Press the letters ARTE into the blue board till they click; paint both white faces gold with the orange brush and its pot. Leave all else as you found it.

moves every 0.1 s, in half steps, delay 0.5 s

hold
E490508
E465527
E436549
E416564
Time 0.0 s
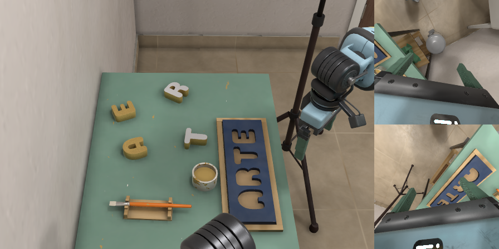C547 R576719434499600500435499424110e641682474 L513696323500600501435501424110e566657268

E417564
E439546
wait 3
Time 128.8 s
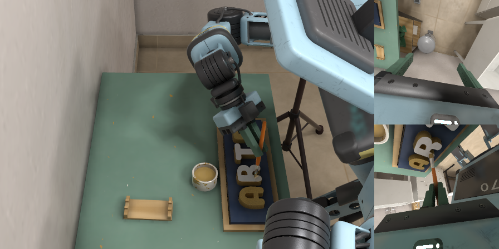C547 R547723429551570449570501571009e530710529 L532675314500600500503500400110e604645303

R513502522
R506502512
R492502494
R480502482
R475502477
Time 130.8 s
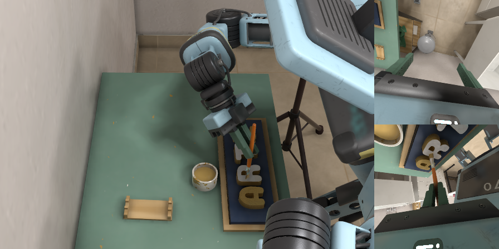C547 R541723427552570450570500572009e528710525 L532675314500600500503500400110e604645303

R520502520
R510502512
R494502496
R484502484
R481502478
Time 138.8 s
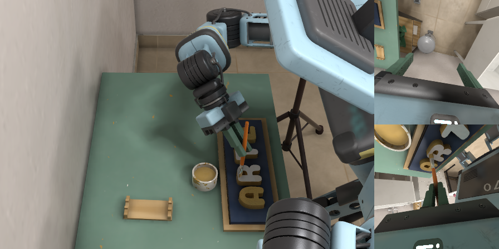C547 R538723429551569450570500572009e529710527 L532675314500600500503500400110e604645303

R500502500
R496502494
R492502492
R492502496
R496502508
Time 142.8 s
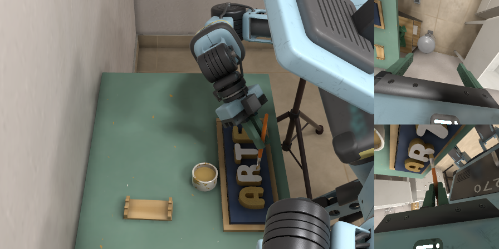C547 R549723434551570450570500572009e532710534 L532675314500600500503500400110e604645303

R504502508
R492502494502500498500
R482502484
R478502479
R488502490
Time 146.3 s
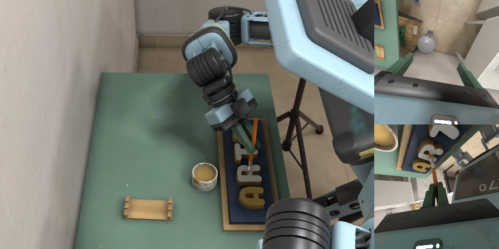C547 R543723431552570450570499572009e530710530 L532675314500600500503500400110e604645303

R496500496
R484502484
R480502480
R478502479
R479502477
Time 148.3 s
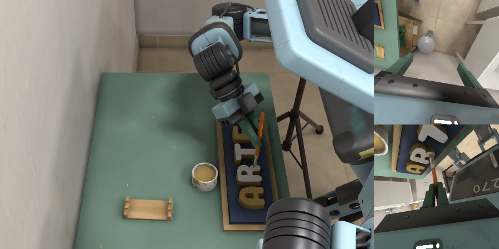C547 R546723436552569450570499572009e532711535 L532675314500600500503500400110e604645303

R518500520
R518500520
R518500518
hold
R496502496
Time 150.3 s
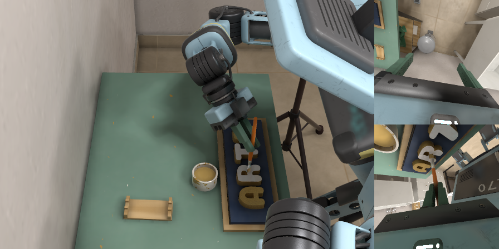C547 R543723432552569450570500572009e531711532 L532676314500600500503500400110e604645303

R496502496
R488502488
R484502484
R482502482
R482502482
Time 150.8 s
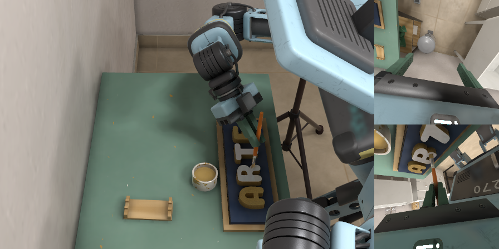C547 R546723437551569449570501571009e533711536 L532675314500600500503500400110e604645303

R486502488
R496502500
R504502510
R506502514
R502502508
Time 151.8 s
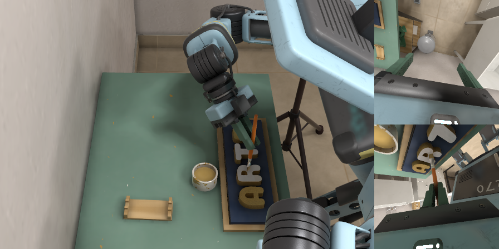C547 R543723434551569449570501571009e532711533 L532675314500600500503500400110e604645303

R506502510
R510502514
hold
R494502498
R484502488
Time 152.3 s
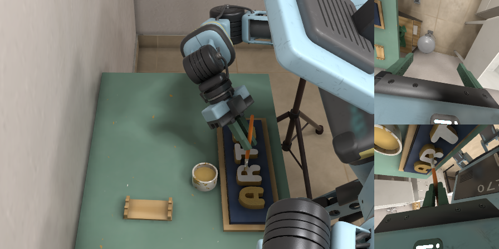C547 R541723434552569450570500572009e531711532 L532675314500600500503500400110e604645303

R482502484
R490502492
R502502504
R510502512
R514502518
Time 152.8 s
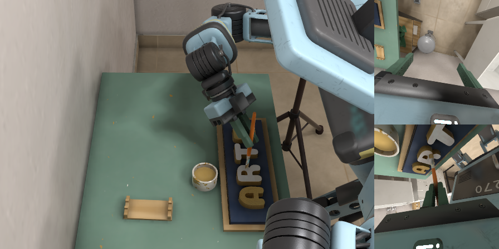C547 R541723435552569450570500572009e532711533 L532675314500600500503500400110e604645303

R508502510
R494502496
R484502484
R480502480
R482502480
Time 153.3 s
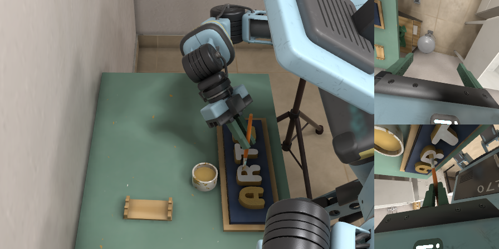C547 R541723435551569449570501571009e532711534 L532675314500600500503500400110e604645303

R482502482
hold
R502502502
R514502514
R518502518
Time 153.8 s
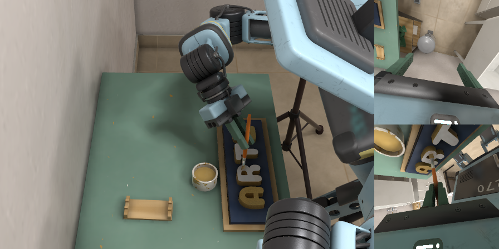C547 R539723434552569450570500572009e531710532 L532675314500600500503500400110e604645303

R518502518
R520502518
hold
R496502498
R486502486
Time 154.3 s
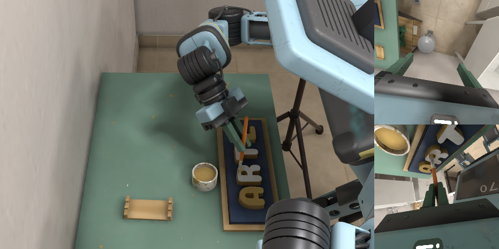C547 R538723433551569449570501571009e531711532 L532675314500600500503500400110e604645303

R482502482
R482502482
R482502482
hold
R502500502
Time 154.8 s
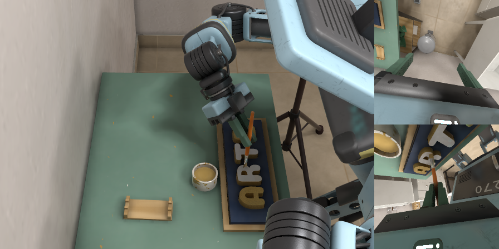C547 R540723436552569450570500572009e532711533 L532675314500600500503500400110e604645303

R512500512
R516502518
R516502518
R518502516
R510502508
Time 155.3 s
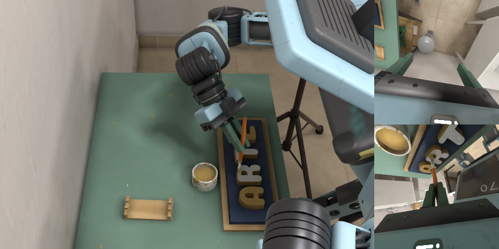C547 R537723432552569450570500572009e530710530 L532675314500600500503500400110e604645303

R494502496
R484502486
R478502479
R482502484
hold
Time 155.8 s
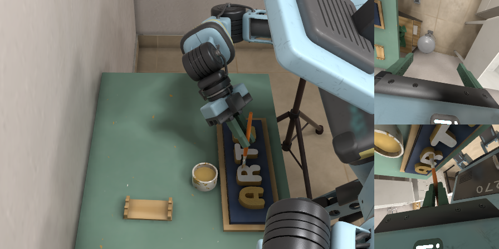C547 R541723436551569449570501571009e532711535 L532675314500600500503500400110e604645303

hold
R498502498
hold
R496498500500500500500
R492492498
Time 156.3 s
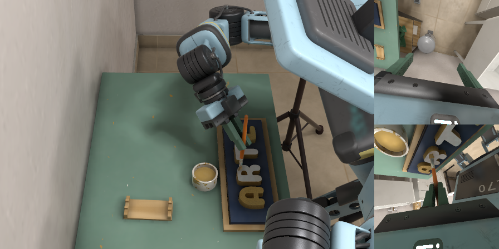C547 R537723433552569450570500572009e531710531 L532675314500600500503500400110e604645303

R478484495
R458480493
R440482489
R426488488
R430502490
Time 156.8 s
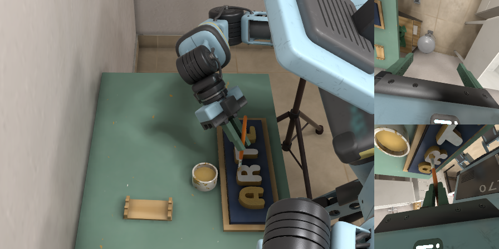C547 R537723433552569450570500572009e530710531 L532675314500600500503500400110e604645303

R448516493
R468528495
R486534498
R498532500
R500528500
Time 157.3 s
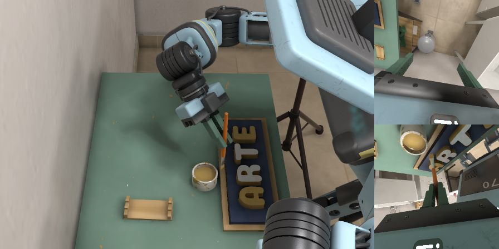C547 R524718431552569450570500572009e527707525 L532675314500600500503500400110e604645303

R500518500
R500508500
R500500500
R500494500
R500486500
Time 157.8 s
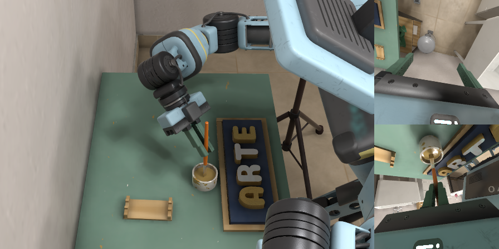C547 R516725430552569450570500572009e527709521 L532675314500600500503500400110e604645303

R500478500
R506472498
R514470498
R534472497
R556474495
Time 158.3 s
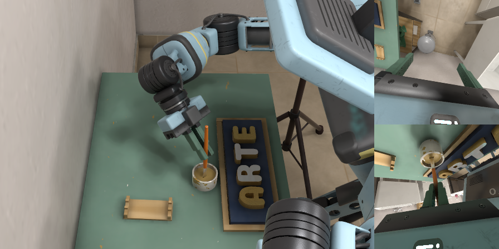C547 R516727430551569450570500572009e527710521 L532675314500600500503500400110e604645303

R576482494
R592492492
R592504492
R582512492
R562518496
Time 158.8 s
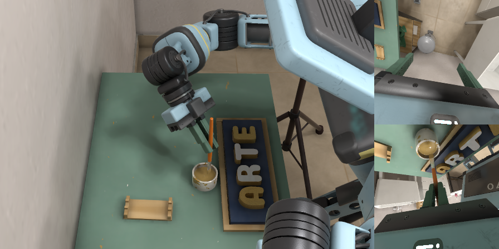C547 R520720429551569450570500572009e526707522 L532676314500600500503500400110e604645303

R540520497
R522516499
R508508498
R500504500
hold
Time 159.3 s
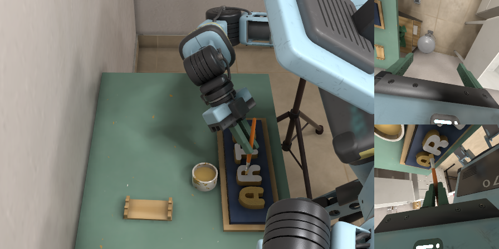C547 R543719427551570450570500572009e528708527 L532675314500600500503500400110e604645303

R500500500
hold
hold
hold
R500502500
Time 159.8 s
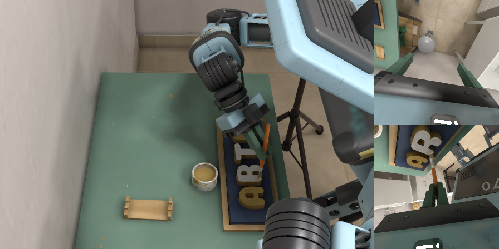C547 R549723427552569450570500572009e529710527 L532675314500600500503500400110e604645303

R502502504
R506502508
R504502504
R494502496
R486502490
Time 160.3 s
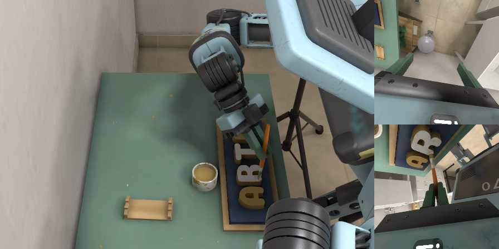C547 R549723427552569450570500572009e529711527 L532675314500600500503500400110e604645303

R484502486
hold
R502502504
R510502512
R514502516
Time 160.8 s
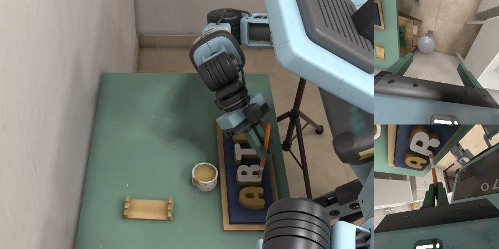C547 R549723428552569450570500572009e529711528 L532675314500600500503500400110e604645303

R508502508502500500500
R496502496
R486502488
R482504484
R490502490
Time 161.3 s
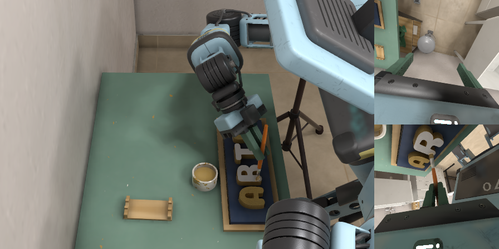C547 R548723427551569449570501572009e530711529 L532675314500600500503500400110e604645303

R502502504
R512502512
R516502516
R510502510
R494502496
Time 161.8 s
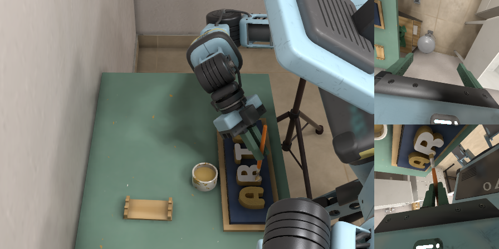C547 R547723426552569450570500572009e529710526 L532675314500600500503500400110e604645303

R486502488
R482502484
R488502490
R500502502
R510502512
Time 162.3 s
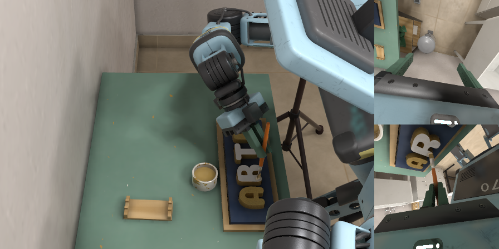C547 R549723428551570449570501571009e530711529 L532675314500600500503500400110e604645303

R516502518
R508502512
R494502496
R482502486
R478502481
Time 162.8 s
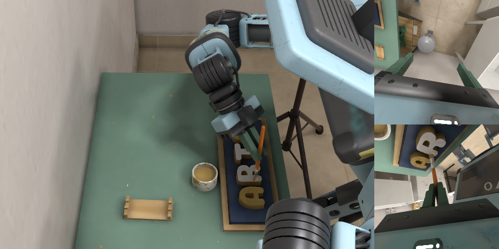C547 R546723426551569450570500572009e529710527 L532676314500600500503500400110e604645303

hold
R502502504
R512502514
R516502518
R508502510
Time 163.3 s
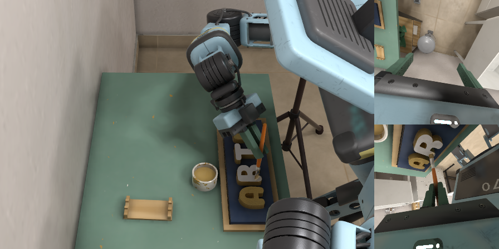C547 R546723427552569450570500572009e529710526 L532675314500600500503500400110e604645303

R492502496
R482502486
R476502479
R484502488
R498502504
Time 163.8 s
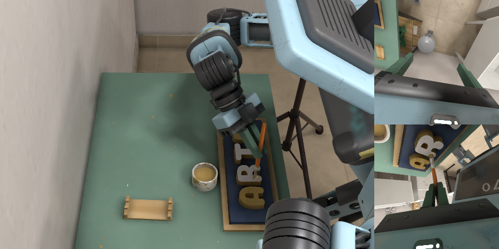C547 R547723428551569449570501571009e530711529 L532675314500600500503500400110e604645303

R508502514
R514502518
R506502510
R492502496
R480502486
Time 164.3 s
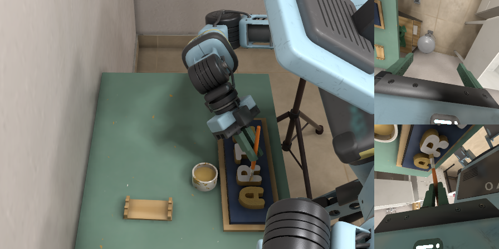C547 R544723426552569450570500572009e528710526 L532676314500600500503500400110e604645303

R476502479
R486502488
R502502506
R514502518
R517502524
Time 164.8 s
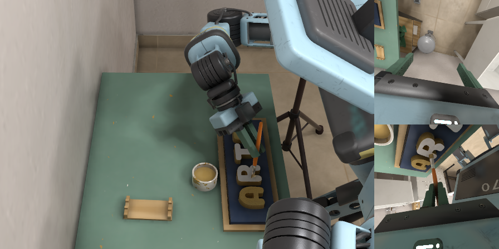C547 R545723428552569450570500572009e529711528 L532675314500600500503500400110e604645303

R510502514
R492502494
R480502482
R475502475
R482502484
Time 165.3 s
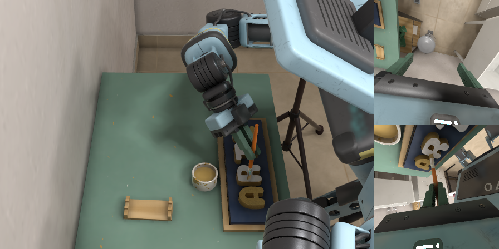C547 R543723428551570449570501571009e529710527 L532676314500600500503500400110e604645303

R498502500
R510502512
R516502518
R518502518
R518502518
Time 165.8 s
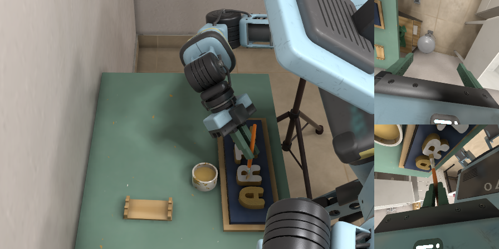C547 R541723426552569450570500572009e528710526 L532675314500600500503500400110e604645303

hold
R496502496
R486502486
R480502482
R480502480
